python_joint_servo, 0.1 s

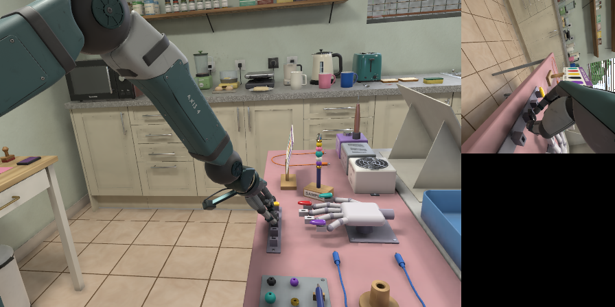R joints 34 55 93 -16 -42, 609 -379 33, 2 -49 -87, 100 -2 3, 7, tips 15 31 124, 16 62 126, 6 43 74. Torso joints 650. Base. Camera -120 -402 452, 93 15 -32, 13 -99 -7
arm.servo_j([0.587, 0.955, 1.627, -0.271, -0.732])
arm.gripper.move(0.007)
arm.move_thumb(0.015, 0.031, 0.124)
arm.move_index(0.016, 0.062, 0.126)
arm.move_middle(0.006, 0.043, 0.074)
torso.move(0.650)
base.move(0.000, 0.000, 0.000)

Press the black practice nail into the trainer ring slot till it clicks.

arm.gripper.move(0.002)
arm.move_thumb(0.015, 0.034, 0.124)
arm.move_index(0.016, 0.056, 0.126)
